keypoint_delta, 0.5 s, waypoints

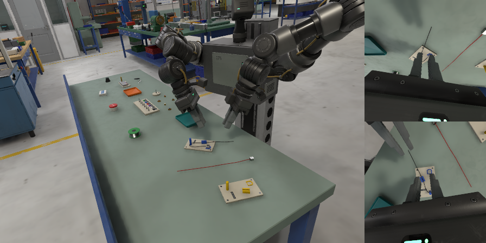R 28 398 718, 41 90 -16, -24 -6 -97, 22. L 122 417 728, -44 90 -1, 9 3 -100, 15. Base. Camera 501, -5 47 88, 99 10 0

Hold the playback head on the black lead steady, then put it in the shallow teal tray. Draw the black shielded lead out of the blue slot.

R503552487519490492507495496 L492542503484492500489495500 B500500500
